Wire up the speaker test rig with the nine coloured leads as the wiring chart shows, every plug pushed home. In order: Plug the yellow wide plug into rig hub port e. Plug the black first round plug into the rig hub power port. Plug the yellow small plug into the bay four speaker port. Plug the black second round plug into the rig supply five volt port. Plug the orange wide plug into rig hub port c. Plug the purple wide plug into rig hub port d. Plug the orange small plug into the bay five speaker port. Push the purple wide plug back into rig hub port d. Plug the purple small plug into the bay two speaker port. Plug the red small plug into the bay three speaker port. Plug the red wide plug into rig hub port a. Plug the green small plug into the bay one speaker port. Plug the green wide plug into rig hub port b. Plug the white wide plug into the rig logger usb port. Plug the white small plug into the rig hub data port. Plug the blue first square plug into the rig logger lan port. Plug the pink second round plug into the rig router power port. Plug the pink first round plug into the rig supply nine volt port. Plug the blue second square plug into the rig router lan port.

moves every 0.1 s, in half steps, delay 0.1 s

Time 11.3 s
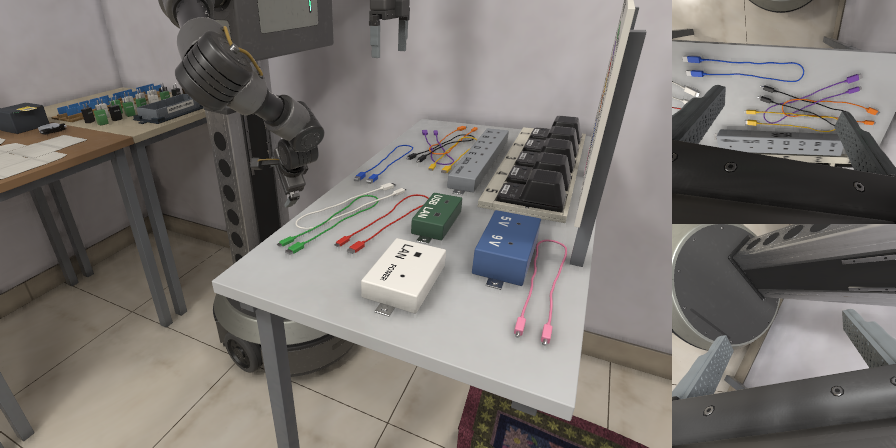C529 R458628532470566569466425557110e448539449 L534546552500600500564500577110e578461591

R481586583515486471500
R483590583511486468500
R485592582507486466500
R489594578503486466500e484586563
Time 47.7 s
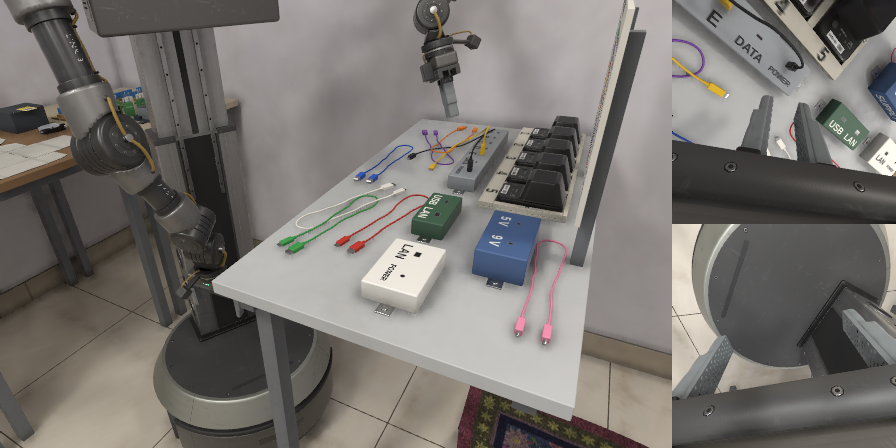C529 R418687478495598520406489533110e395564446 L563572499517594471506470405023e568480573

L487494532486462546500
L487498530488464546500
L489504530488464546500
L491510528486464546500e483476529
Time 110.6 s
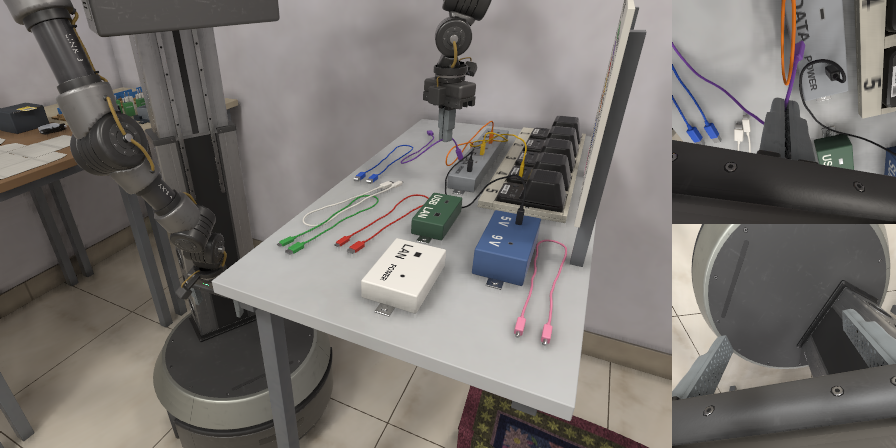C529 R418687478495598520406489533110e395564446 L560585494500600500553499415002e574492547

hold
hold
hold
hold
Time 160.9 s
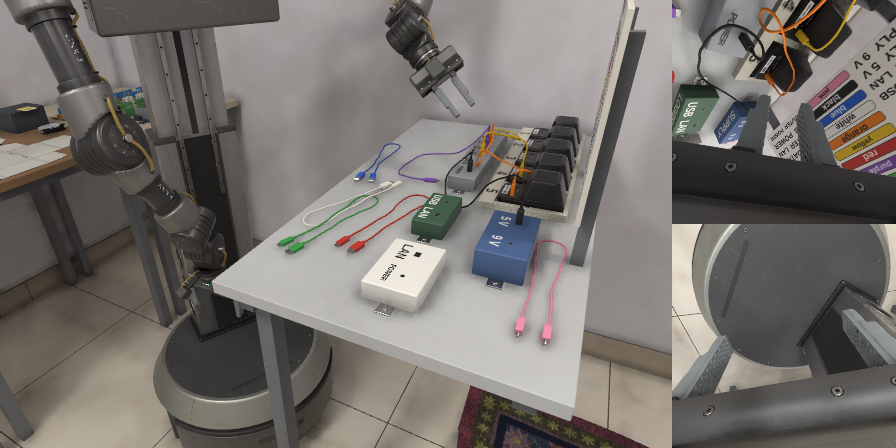C529 R418687478495598520406489533110e395564446 L569570492553569451582444510028e567488573

L472540493481452529500
L472544497479452529500e506554456
L472548499479450527500
L472548499477450527500
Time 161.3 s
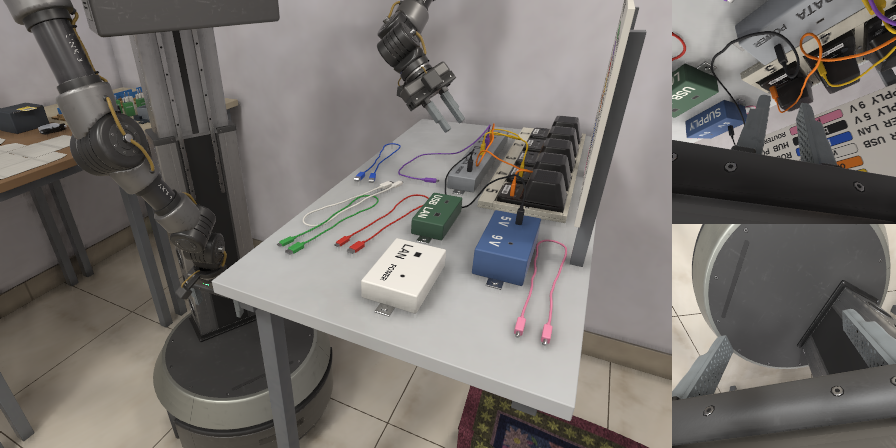C529 R418687478495598520406489533110e395564446 L563579491554574459582464544028e568498565

L468554503477452527500
L470558505475452525500
L470562507475454523500
L472566509473458521500
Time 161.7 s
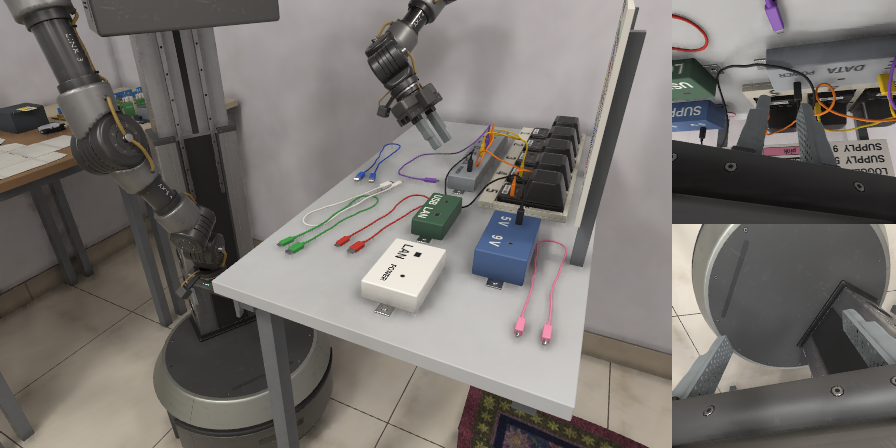C529 R418687478495598520406489533110e395564446 L557590492553577464567488573028e565512558

L478564509479470515500
L484560507488484508500
L492542504e493522486
L496520502
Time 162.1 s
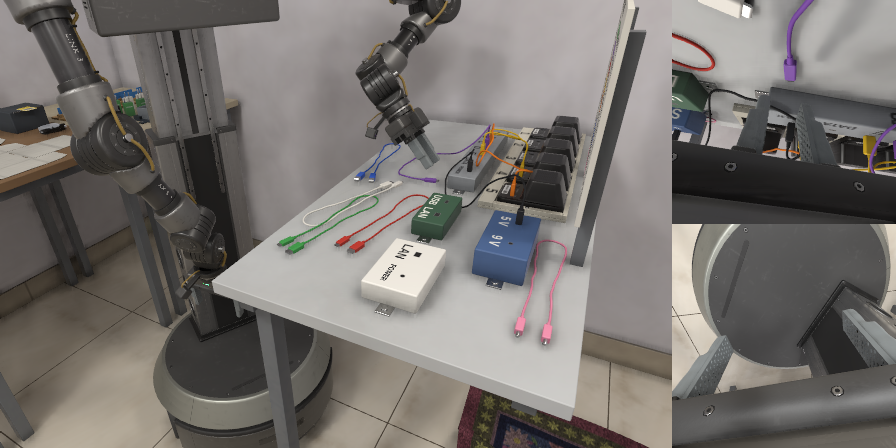C529 R418687478495598520406489533110e395564446 L554601493553577464556500583028e562520556

hold
hold
hold
hold
L500516500
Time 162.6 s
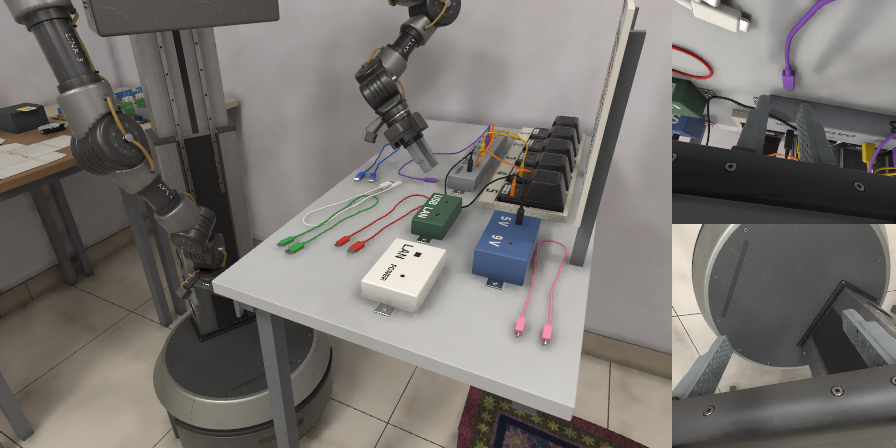C529 R418687478495598520406489533110e395564446 L554602493553577464557500582028e562520555

L500530500
L498536500500502500500
L498528502
L498518502
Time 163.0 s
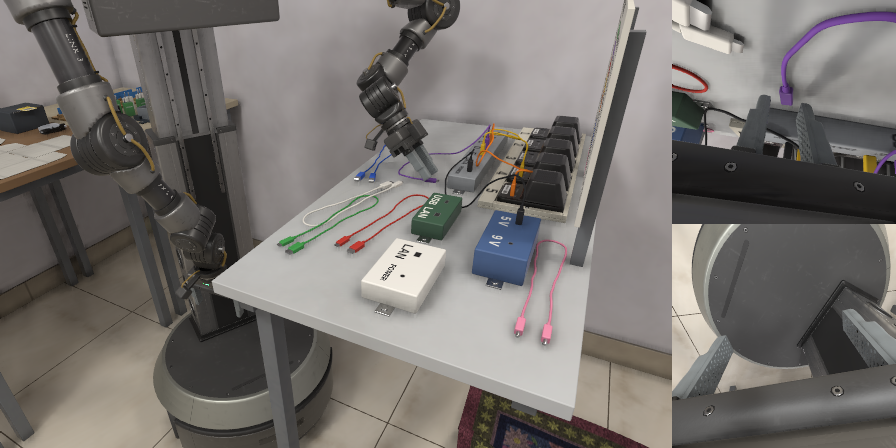C529 R418687478495598520406489533110e395564446 L554608493553576463557500582028e561522555

hold
hold
L500500500502500502472
hold
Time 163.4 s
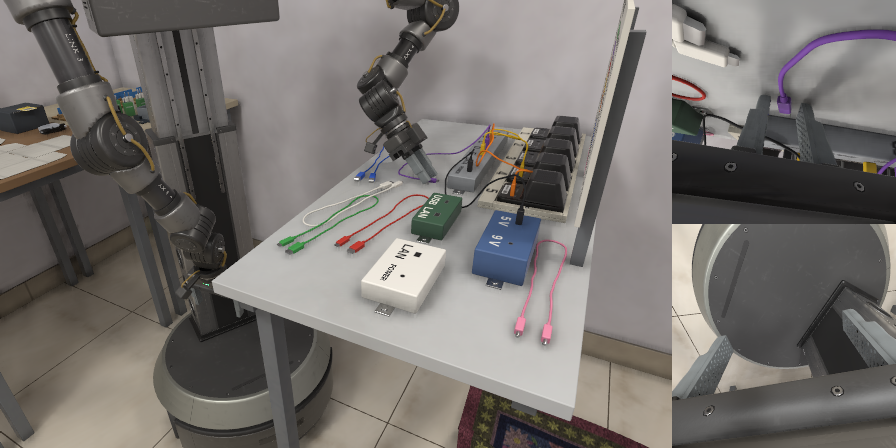C529 R418687478495598520406489533110e395564446 L554609494552577463557500582028e561522555

L500500500500500500500
hold
hold
hold
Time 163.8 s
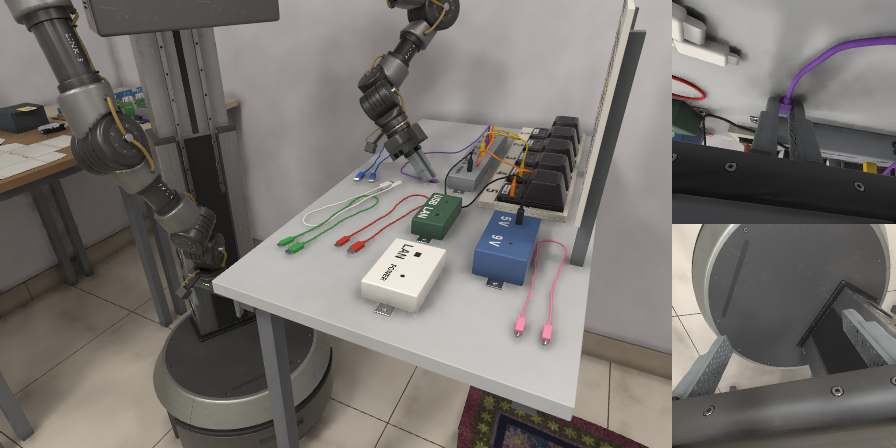C529 R418687478495598520406489533110e395564446 L554609494552577463557500582012e561522555

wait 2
L500468498
L502434500502502500500
L506404504508508496500
L510394510514518491500
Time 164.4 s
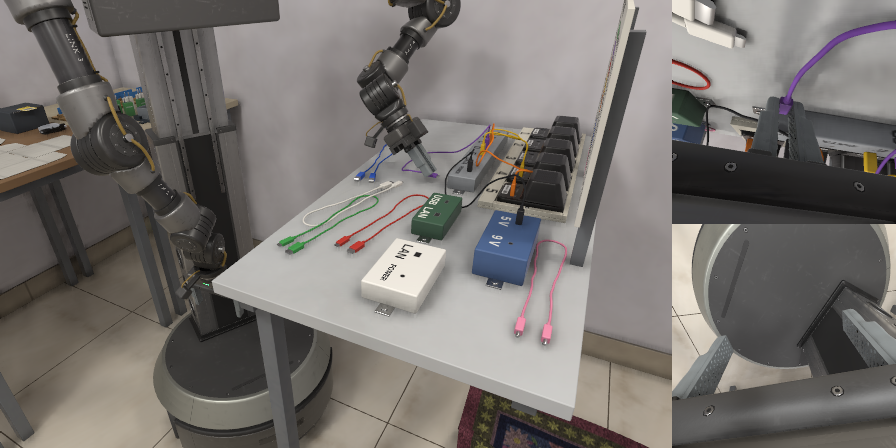C529 R418687478495598520406489533110e395564446 L554601494552577464558499581012e563517557

L515400517523528483500e497486542
L523416523531538477500e488494548
L531434529535542475500e488480548
L535444531537544473500e506448548
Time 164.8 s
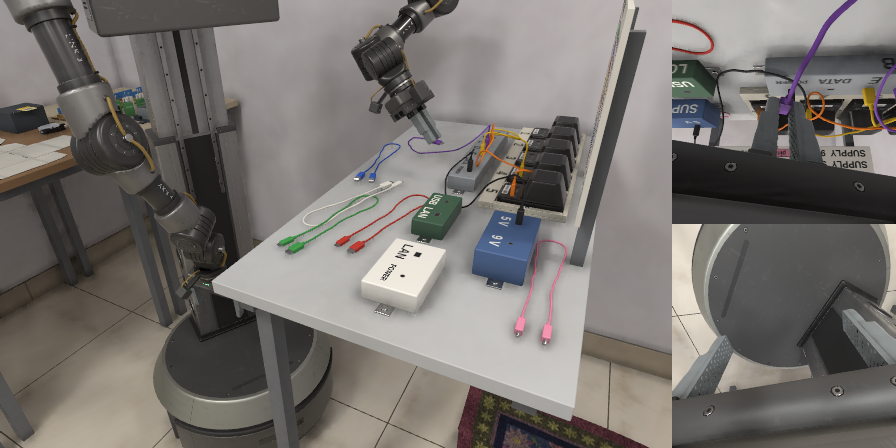C529 R418687478495598520406489533110e395564446 L556582497553578466572480566012e562513566

L537454533537544475500e518404543
L537458535537544475500e527372539
Re500500500 L537464539535544477500e517364539
L536470543537544477500e506378542
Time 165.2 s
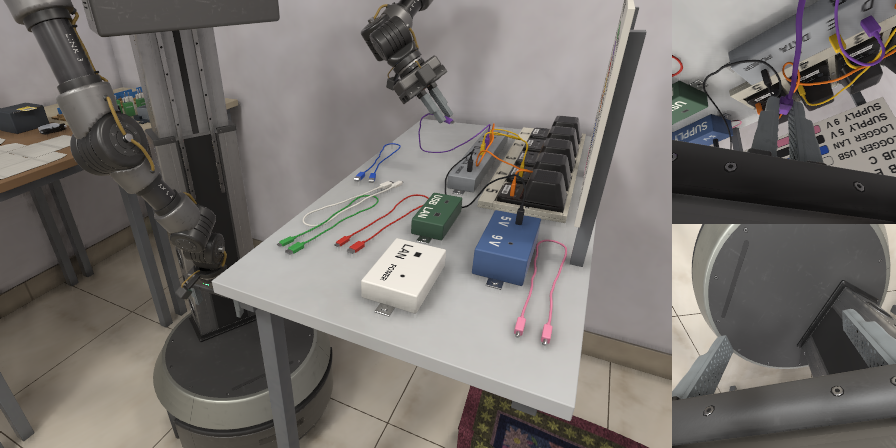C529 R418687478495598520406489533110e395564447 L564573503557576469581453534012e566492574

L534478547537542479500
L536478547537542479500
L540482545537542477500
L544484544537544477500
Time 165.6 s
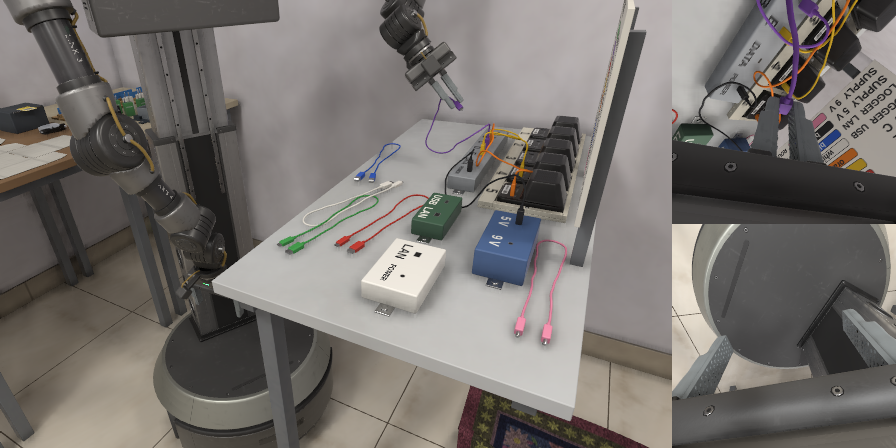C529 R418687478495598520406489533110e395564446 L571569511559575470579439502012e564479579

L547488542537544477500
L549490540535542477500
L549492540535542477500
L551494540537542475500e487474518
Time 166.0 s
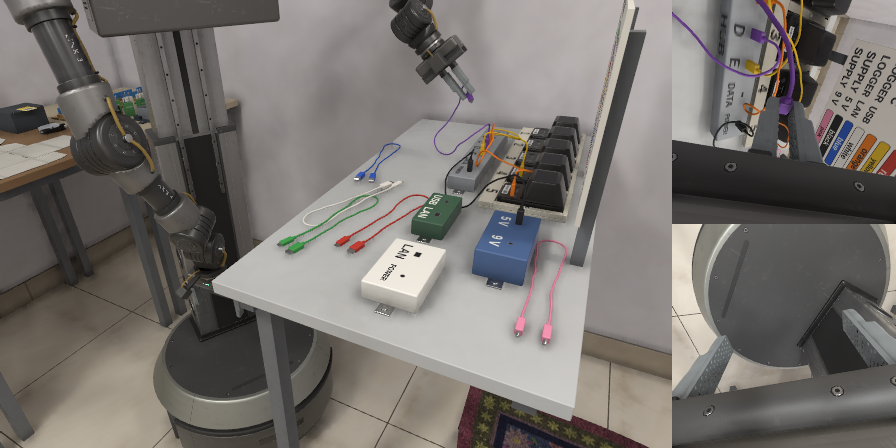C529 R418687478495598520406489533110e395564446 L581566521562573471561432459012e561467584

L549498538537542475500
L549502534535542477500
L551506534537542477500
L553508532537544477500
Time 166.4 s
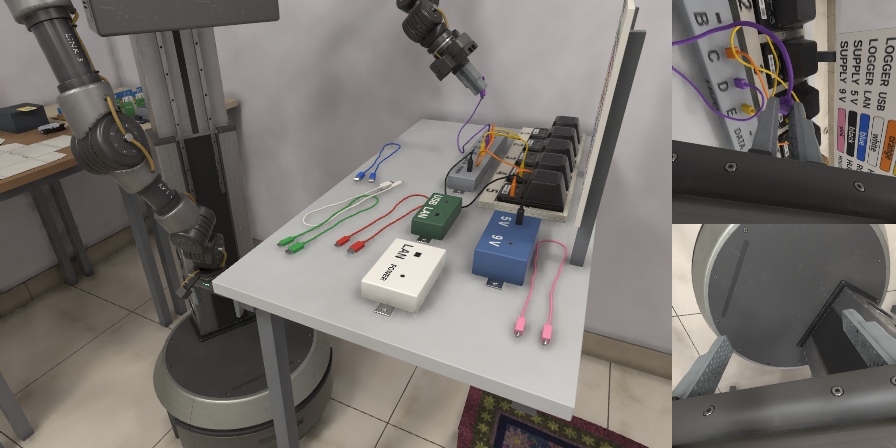C529 R418687478495598520406489533110e395564447 L589566527565570470538437432012e560465585

L551512530537544475500
L551516526537544475500
L551522520535542477500
L553528516535542477500
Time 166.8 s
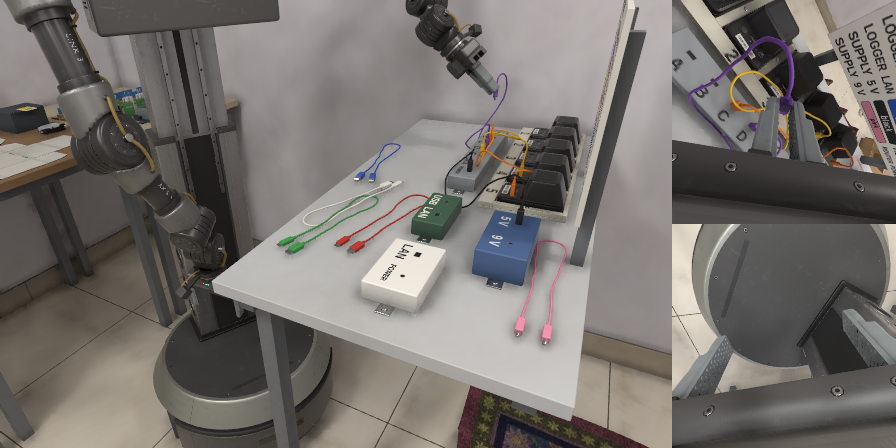C529 R418687478495598520406489533110e395564447 L601569533567567468501456410012e560465585

L556536510537542477500
L558544504537544475500
L564558494537542475500
L567570486533540477500
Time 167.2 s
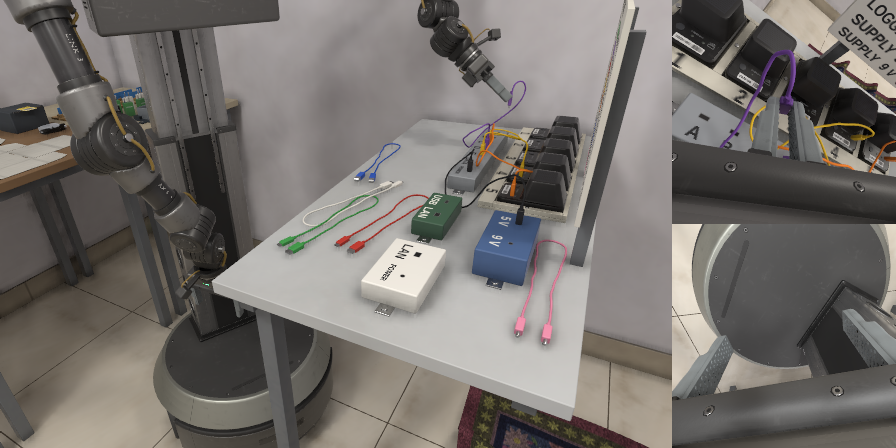C529 R418687478495598520406489533110e395564446 L612577535567565464468481407012e563473582

L565578476525530485500
L559576474516518491500
L545562476
L531546481
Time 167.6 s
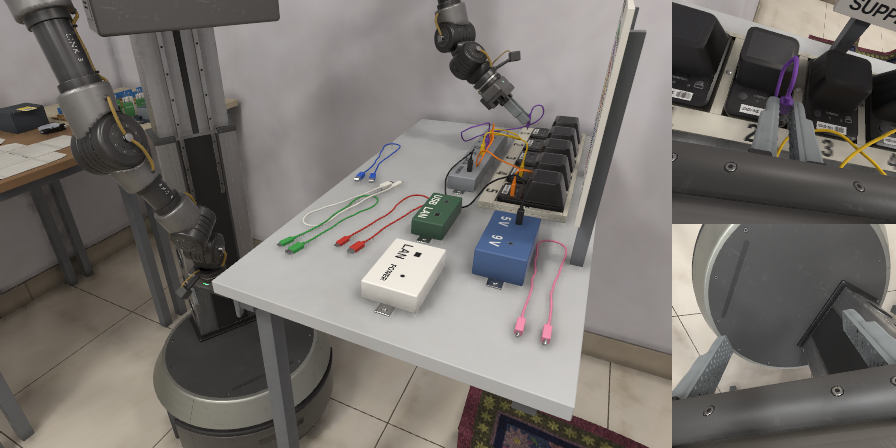C529 R418687478495598520406489533110e395564446 L625592531566564462450499413012e566489575

L516524489
L504508494500500500500
hold
hold
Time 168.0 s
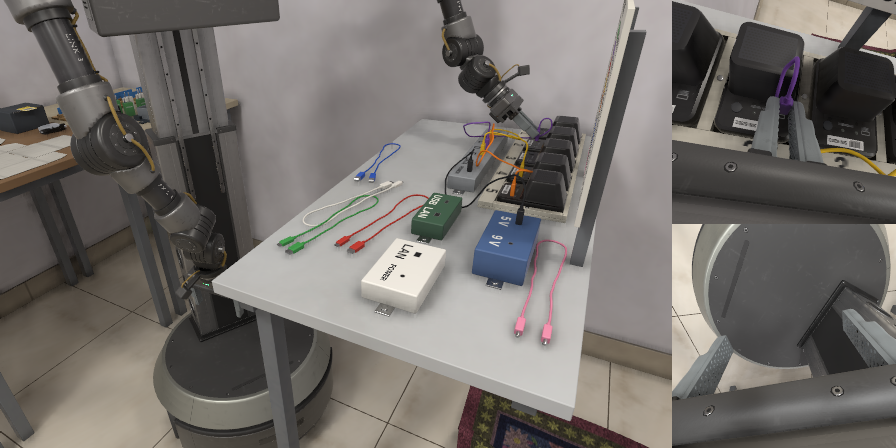C529 R418687478495598520406489533110e395564447 L628596529567564462450500413012e566493573

hold
L500502500500500498500
L500506500498500496500
L500510500
L500510500498500498500
